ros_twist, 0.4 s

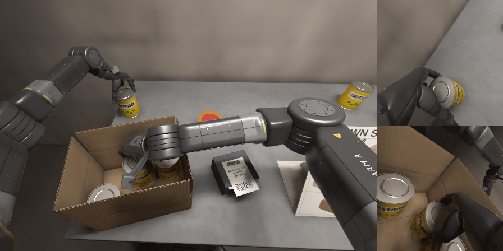R 339 192 113, 4 7 -100, 44 89 9, 78, tips 14 1 124, 23 95 126, 6 94 125, -10 43 56, -22 42 51. L 654 343 109, -13 5 -99, -92 37 14, 96, tips 15 12 123, 24 -102 125, 6 -106 125, -10 -40 66, -22 -39 59. Base. Head 5 47. Camera 100 10 598, 64 6 -77, 9 -100 0

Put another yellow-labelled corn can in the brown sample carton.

right_twist: {linear: {x: 0.000, y: 0.000, z: -0.001}, angular: {x: 0.00, y: 0.00, z: 0.00}}
right_gripper: {position: 0.063}
right_thumb: {thumb_x: 0.000, thumb_y: 0.000, thumb_z: 0.000}
right_index: {index_x: 0.000, index_y: 0.000, index_z: 0.000}
right_middle: {middle_x: 0.000, middle_y: 0.000, middle_z: 0.000}
right_ring: {ring_x: 0.000, ring_y: 0.000, ring_z: 0.000}
right_little: {little_x: 0.000, little_y: 0.000, little_z: 0.000}
left_twist: {linear: {x: 0.000, y: 0.000, z: -0.002}, angular: {x: 0.00, y: 0.00, z: 0.00}}
left_gripper: {position: 0.096}
left_thumb: {thumb_x: 0.000, thumb_y: 0.000, thumb_z: 0.000}
left_index: {index_x: 0.000, index_y: -0.006, index_z: -0.002}
left_middle: {middle_x: 0.000, middle_y: 0.000, middle_z: 0.000}
left_ring: {ring_x: 0.000, ring_y: 0.000, ring_z: 0.000}
left_little: {little_x: 0.000, little_y: 0.000, little_z: 0.000}
cmd_vel: {linear: {x: 0.000, y: 0.000}, angular: {z: 0.000}}
head: {pan: 0.00, tilt: 0.00}
